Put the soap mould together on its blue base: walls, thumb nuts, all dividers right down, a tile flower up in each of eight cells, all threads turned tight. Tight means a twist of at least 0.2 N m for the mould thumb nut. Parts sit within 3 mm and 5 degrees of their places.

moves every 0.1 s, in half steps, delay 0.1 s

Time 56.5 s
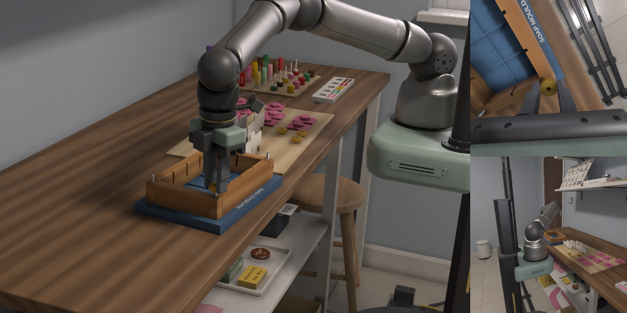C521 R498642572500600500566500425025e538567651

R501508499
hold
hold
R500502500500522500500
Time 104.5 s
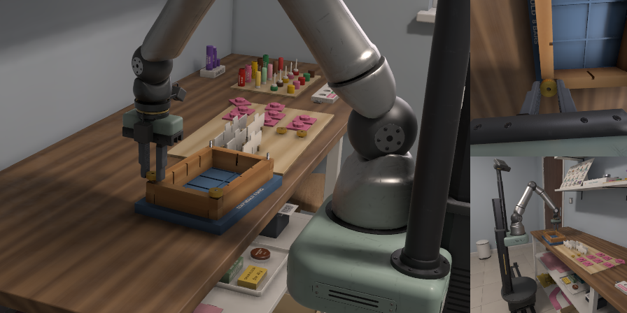C521 R466643587500600500580500440024e513520545

R501502499500612500500e480516458
R501502499500614500500
R500502500500614500500
R500502500500614500500
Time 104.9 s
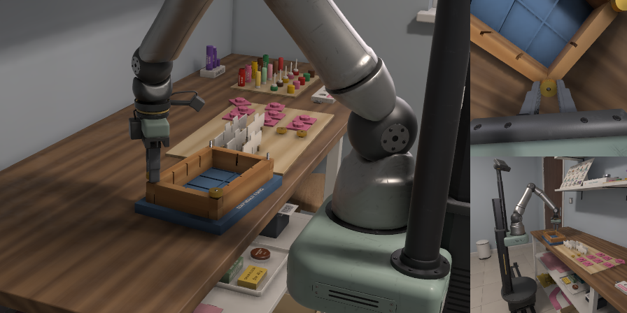C521 R466644587500600500505500400024e509524536

R500502500500610500500
R500502500501588501500
R500502500501560501500
R500502500500532500500
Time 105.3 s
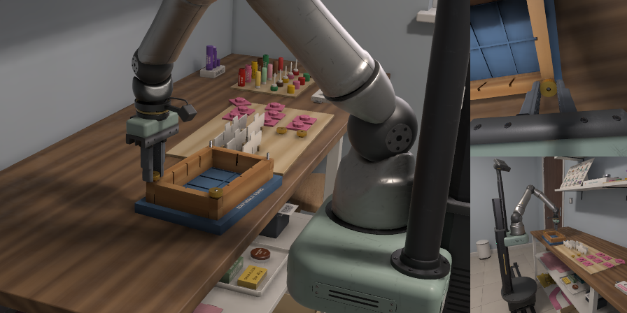C521 R466644587500600500442500419024e506528529

hold
hold
R500502500500498500512
hold
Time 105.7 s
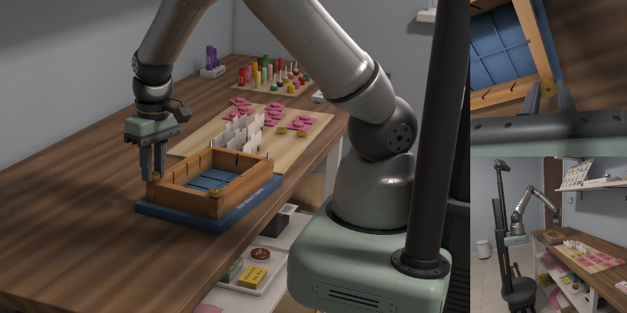C521 R466644587500600500438500422036e506528528

hold
hold
R500500500500496500500
R500498500500478500500
R500498500500454500500
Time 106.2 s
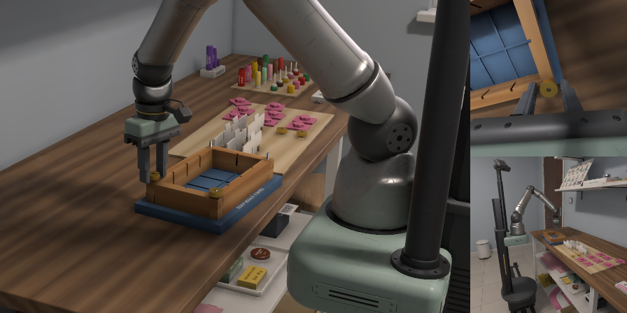C521 R466644587500600500441500419036e506528529

R500498500500426500500
R500500500500402500500
R500500500500392500500
R500500500500390500500
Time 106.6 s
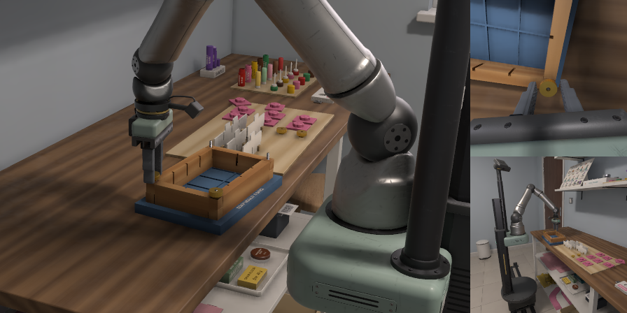C521 R466644587500600500499500400036e510524537

R500500500500390500500
R501500501500390500500
R500498500500390500500
R500500500500390500500
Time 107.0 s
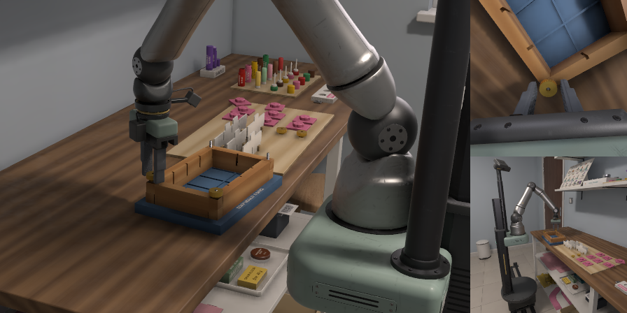C521 R466644587500600500575500434036e514520545

R500500500500390500500
R500500500499392499500
R500500500499392499500
R500500500500390500500
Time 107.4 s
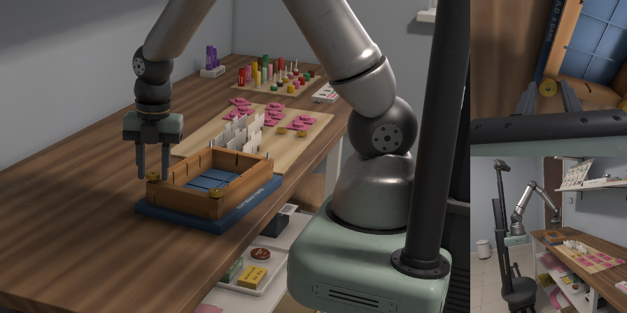C521 R466643587500600500599500513036e517518552

R500500500500390500500
R500500500500390500500
R500500500500390500500
R500500500500392500500
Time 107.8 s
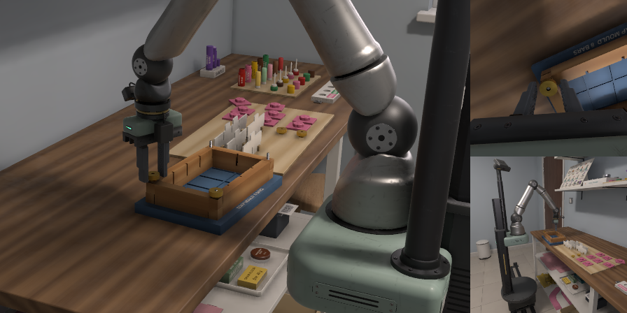C521 R466644587500600500556500583036e520517559

R500500500500392500500
R500500500500390500500
R500500500500390500500e508500523
R500500500500390500500
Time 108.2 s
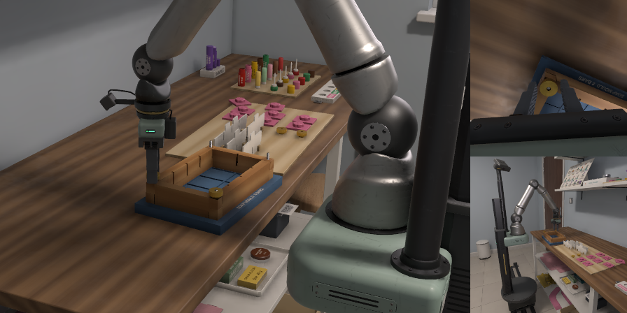C521 R466643587500600500475500597036e522517565

R500500500500390500500
R501500501500390500500
R500500500500390500500
R501500499500396500500
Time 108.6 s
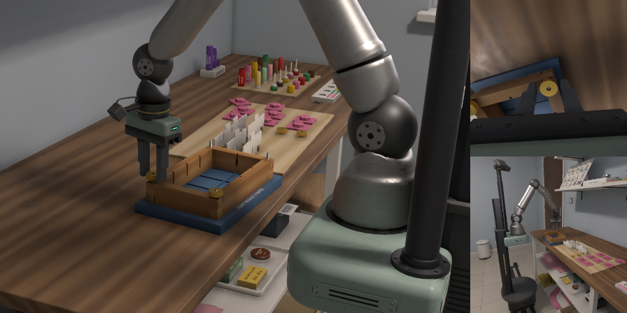C521 R466643587500600500410500545036e525518571

R500500500500416500500
R500500500500442500484
R500500500500470500500
hold
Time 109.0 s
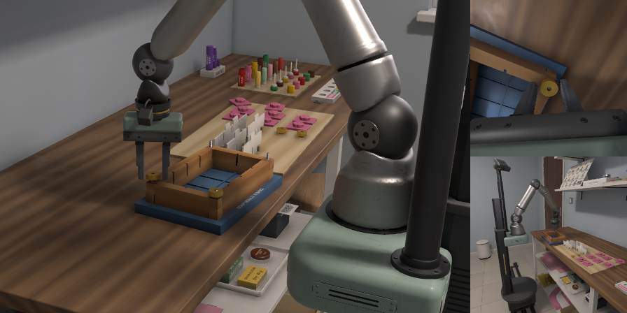C521 R466643587500600500401500490024e527518575

hold
R500500500500504500500
R500500500500522500494
R500500500500546500500
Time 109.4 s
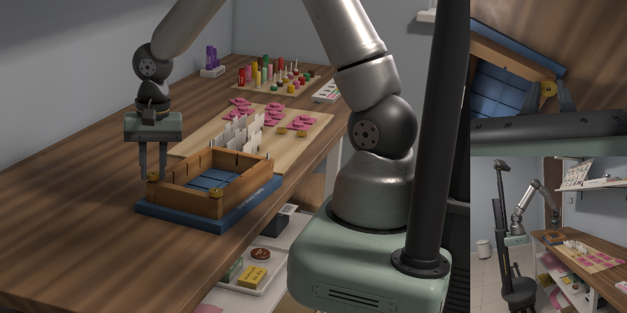C521 R466643587500600500400500492024e526518575

R500502500500576500500
R500502500500598500500
R500502500500608500500
R500502500500610500500
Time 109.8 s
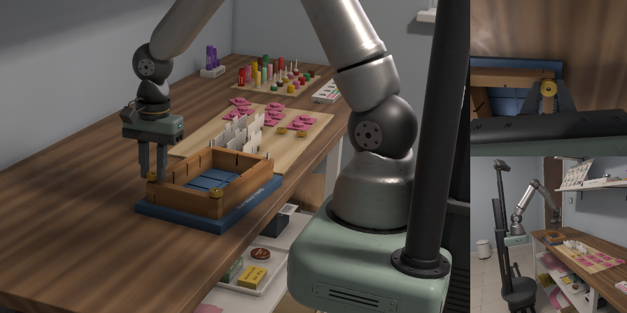C521 R466643587500600500414500551024e524517569

R500502500500610500500
R500502500500610500500
R500502500500612500500
R500502500500610500500
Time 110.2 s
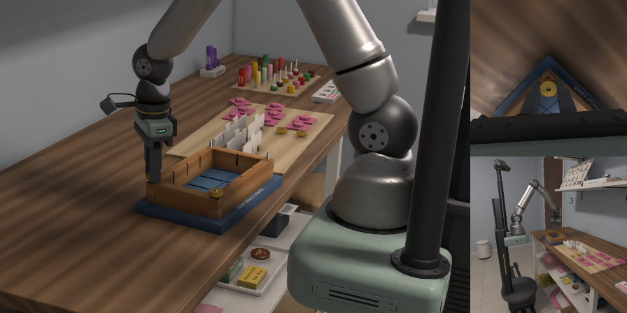C521 R466643587500600500482500598024e521517563

R500502500500610500500
R500502500500610500500
R500502500500610500500
R500502500500610500500
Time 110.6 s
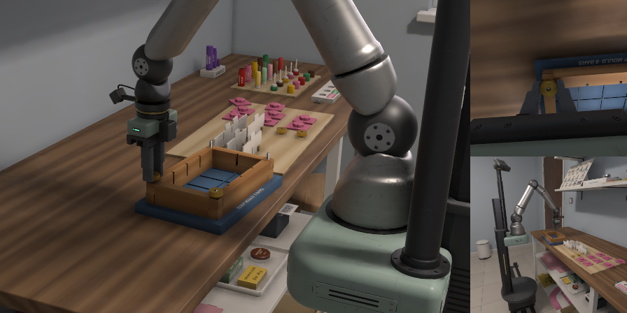C521 R466643587500600500570500571024e519518557

R500502500500610500500e485506464
R500502500500610500500
R500502500500610500500
R500502500500610500500
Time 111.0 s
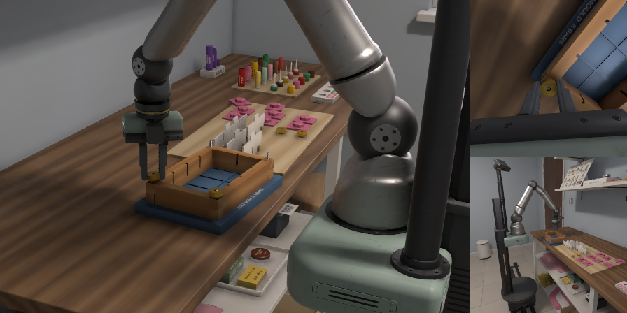C521 R466644587500600500600500494024e515519549

R500502500500610500500
R500502500500610500500
R500502500500610500500
R500502500500610500500
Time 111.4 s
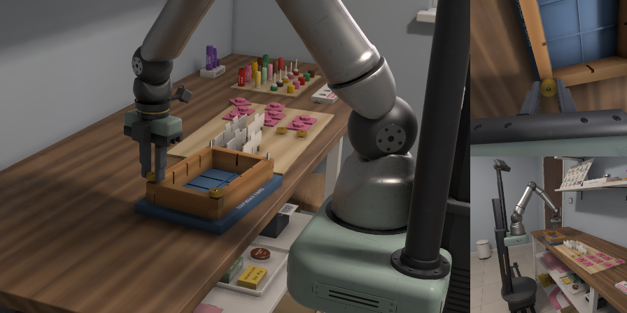C521 R466644587500600500569500428024e512521542

R500502500500610500500
R500502500500610500500
R500502500500610500500
R500502500500606500500
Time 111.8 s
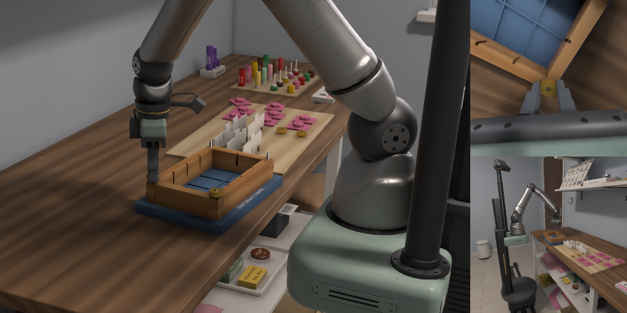C521 R466644587500600500492500400024e508525534

R500500500500586500500e480522461
R500500500501558499500
R500500500501530499500
hold
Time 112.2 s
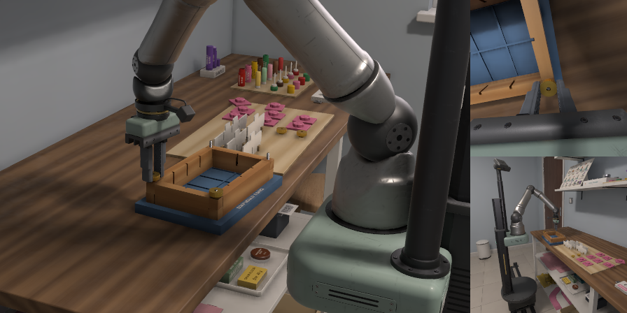C521 R466644587500600500439500421024e505529528

hold
R500500500500500500512
hold
hold
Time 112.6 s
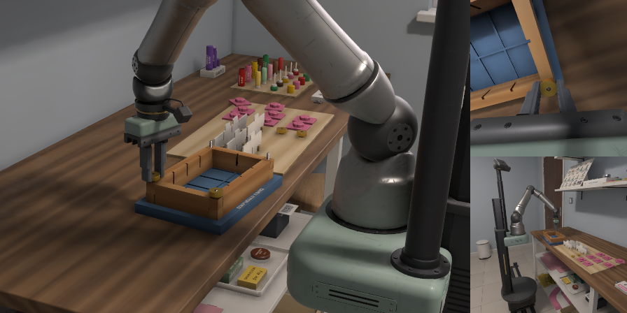C521 R466644587500600500438500422036e505529528

hold
R500500500500496500500
R500500500500478500500
R501500501500454500500
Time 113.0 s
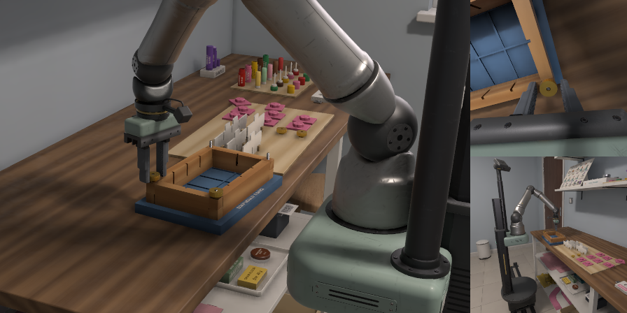C521 R466644587500600500440500420036e506528529

R500502500500424500500
R500502500500402500500
R500500500500392500500
R500498500500390500500
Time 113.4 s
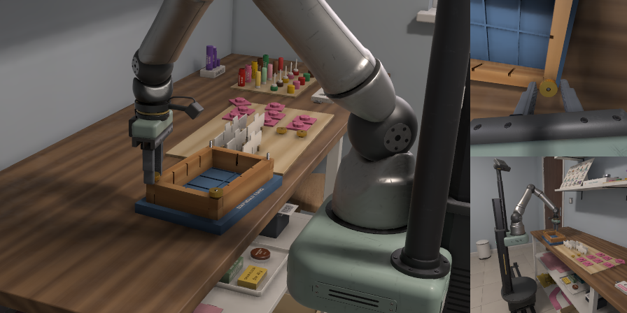C521 R466644587500600500499500400036e509524536

R500498500500390500500
R500500500500390500500
R500500500500392500500
R500500500500392500500
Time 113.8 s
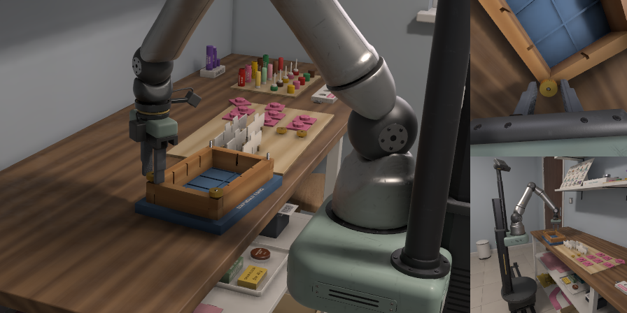C521 R466644587500600500575500433036e513520544

R500500500500390500500
R500500500500390500500
R500500500500390500500
R500500500500390500500
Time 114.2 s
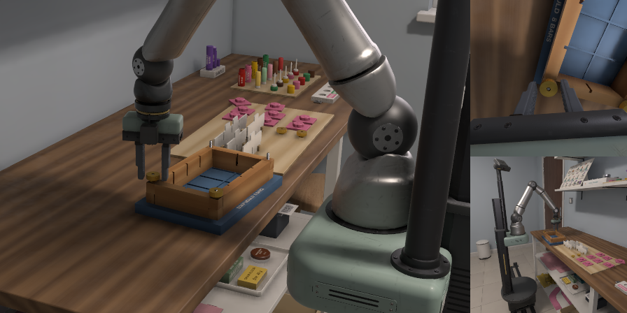C521 R466644587500600500599500512036e517518552

R500500500500390500500
R500500500499392499500
R500500500499392499500
R500500500500390500500
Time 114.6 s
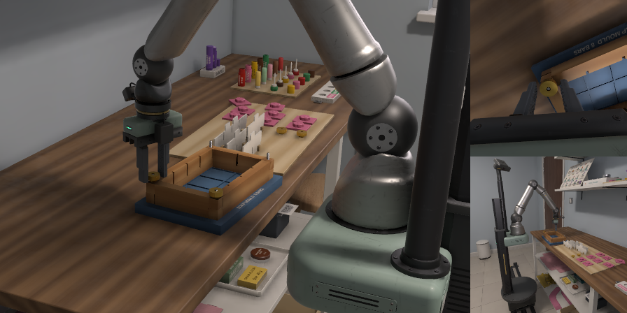C521 R466644587500600500557500582036e519518559

R500500500501390501500
R500500500500390500500
R500500500500390500500
R500500500500390500500
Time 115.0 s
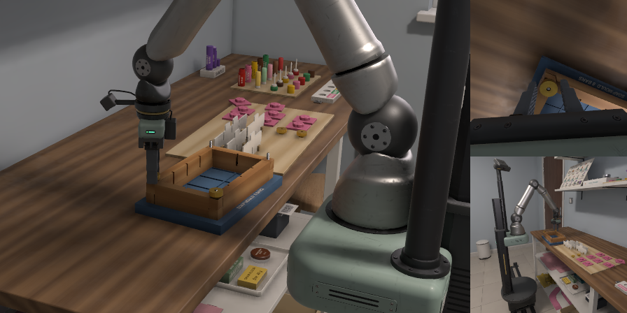C521 R466644587500600500475500597036e522517565

R501500499500392500500
R500500500500392500500
R500500500500390500500
R500500500500394500500e509504521
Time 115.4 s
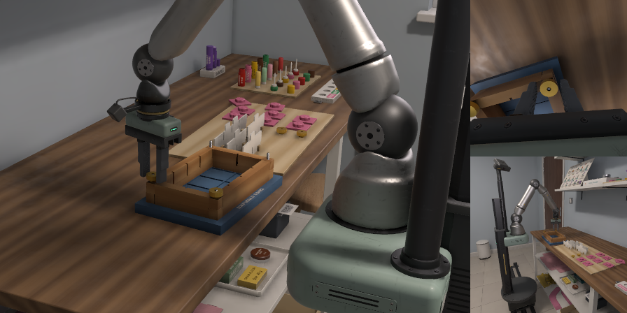C521 R466644587500600500411500546036e525518572

R500500500500416500500
R500500500500442500484
R501500501500470500500
R500500500500490500500
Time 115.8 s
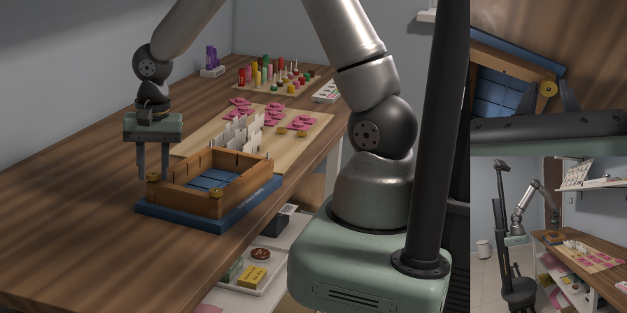C521 R466644587500600500400500490025e526518575

hold
R500500500500504500494
R500500500500524500500
R500500500500546500500
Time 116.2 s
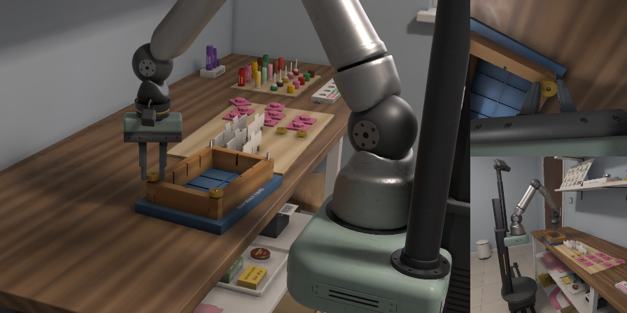C521 R466644587500600500400500492024e526518574

R500500500500576500500
R500500500500600500500
R500500500500608500500
R500500500500610500500
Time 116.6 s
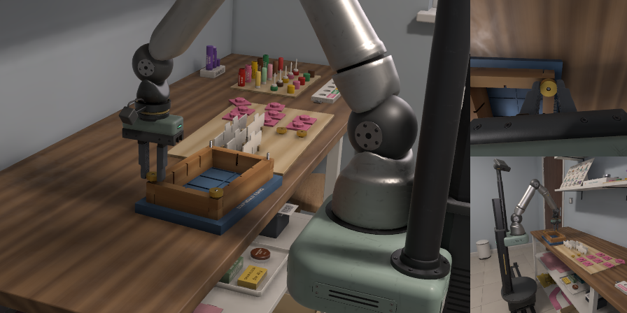C521 R466644587500600500415500553024e524518569

R500500500500610500500
R500500500500610500500
R500500500500610500500
R500500500500610500500
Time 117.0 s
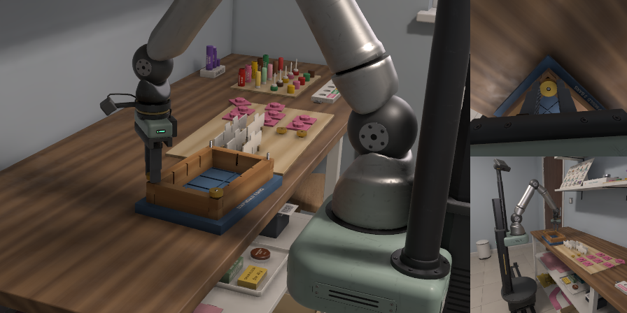C521 R466644587500600500483500599024e521517563

R500500500500610500500
R500500500500610500500
R500500500500610500500
R500500500500610500500
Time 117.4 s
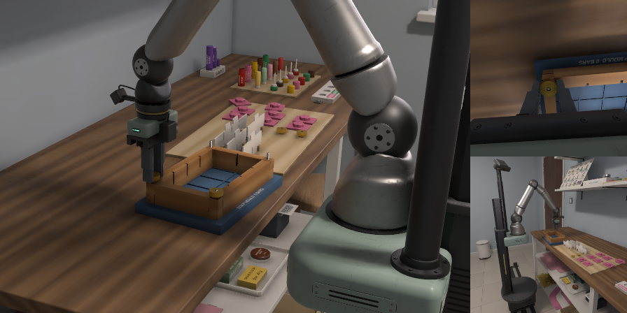C521 R466644587500600500563500577024e519518556

R500500500500608500500
R500500500500608500500
R500500500500610500500
R500500500500610500500e480510461
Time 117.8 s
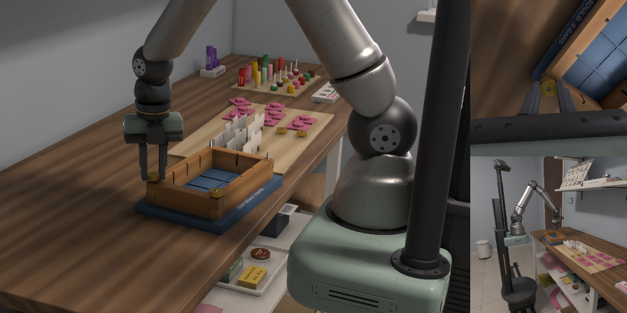C521 R466644587500600500600500504024e516519550

R500500500500610500500
R500500500500610500500
R500500500500610500500
R500500500500610500500
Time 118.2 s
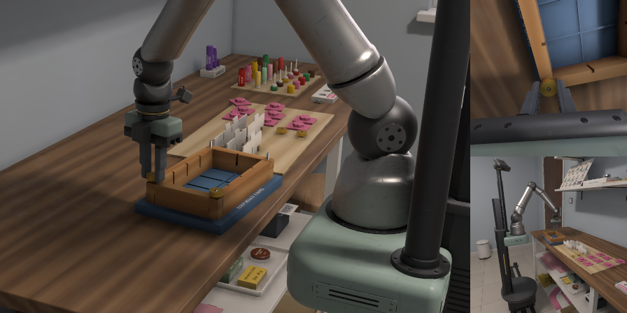C521 R466644587500600500560500420024e512521541

R500500500500610500500
R500500500500610500500
R500500500500610500500
R500500500500606500500
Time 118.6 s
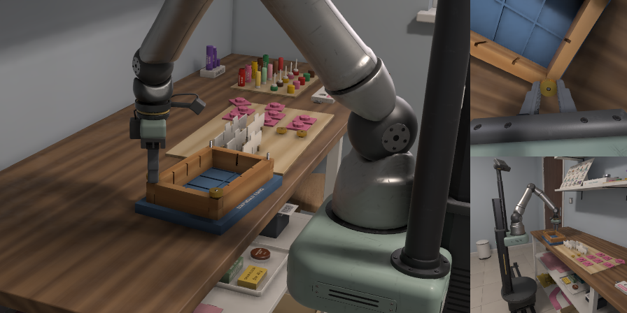C521 R466644587500600500490500400024e508525533

R500500500500584500500
R500500500500558500500
R500500500500532500500
hold
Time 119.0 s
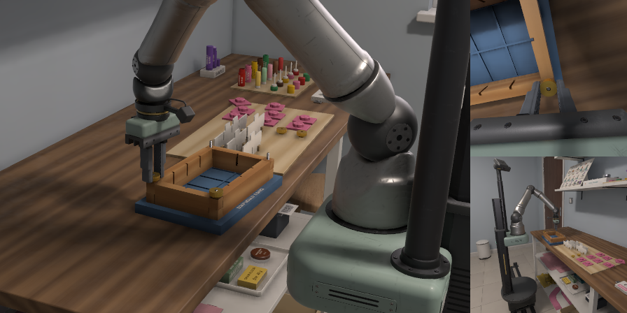C521 R466644587500600500438500421024e505528528

hold
R500500500500498500512
hold
hold
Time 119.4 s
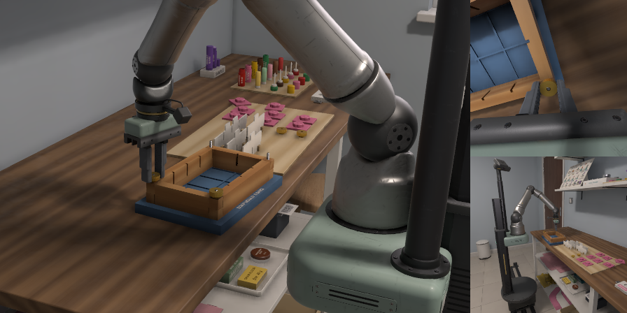C521 R466644587500600500437500422036e505528528

hold
R500500500500496500500
R500500500500478500500
R500500500500454500500
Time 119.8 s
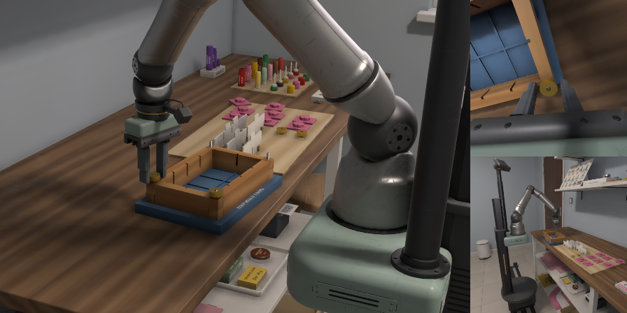C521 R466644587500600500443500418036e506528529

R500500500500424500500
R501500501500400500500
R501500501500392500500
R500500500500390500500
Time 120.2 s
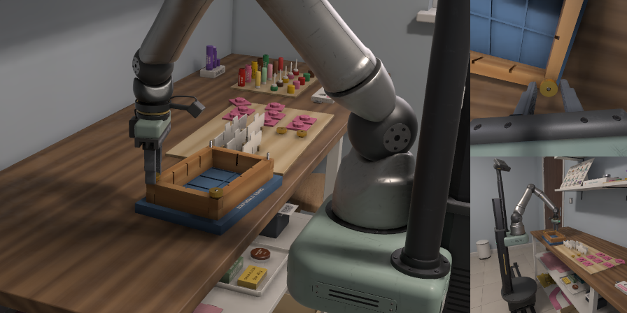C521 R467644587500600500510500400036e509524537

R499500499500388500500
R500500500500388500500
R500500500500390500500
R500500500500390500500
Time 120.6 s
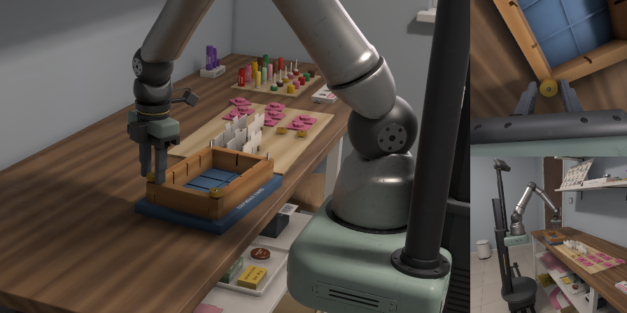C521 R466644587500600500582500443036e513520545

R500500500500388500500
R500500500500388500500
R500500500500390500500
R500500500500390500500
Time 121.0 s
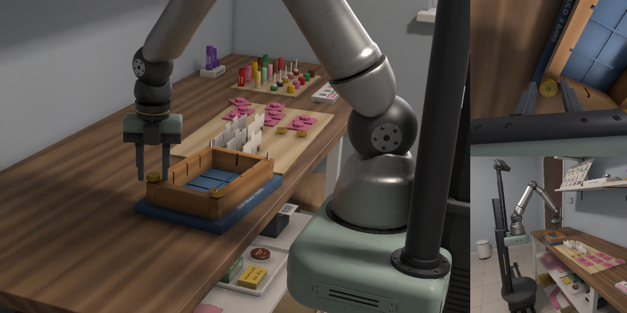C521 R466644587500600500597500525036e517518553

R500500500500390500500
R500500500500388500500
R500500500500388500500
R500500500501390499500
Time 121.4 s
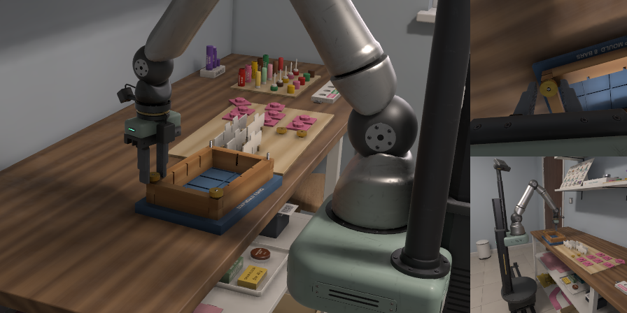C521 R466644587500600500544500590036e520518560

R500498500501390499500
R500500500500388500500e511500523
R501500501499388499500
R500500500499394499500
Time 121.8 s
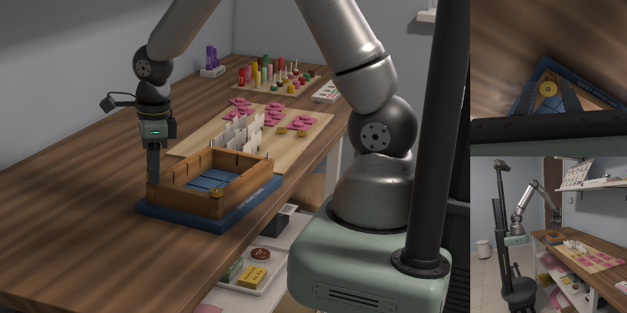C521 R466644587500600500461500592036e522517565

R500500500500414500500
R500500500500440500484
R500500500500470500500
hold
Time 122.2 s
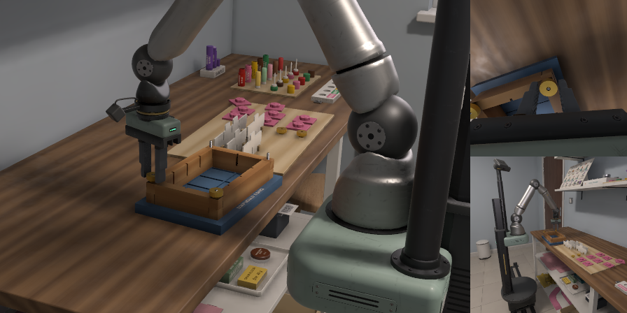C521 R466644587500600500422500563024e524518569

hold
R500500500500504500500
R500500500500522500494
R500500500500548500500
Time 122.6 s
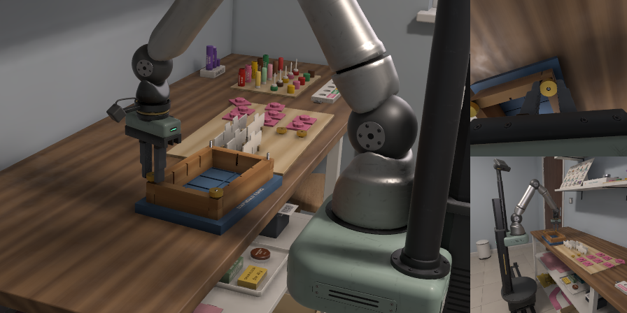C521 R466644587500600500427500569024e523518568

R500500500500576500500
R500500500500600500500
R500502500500610500500
R500502500500612500500
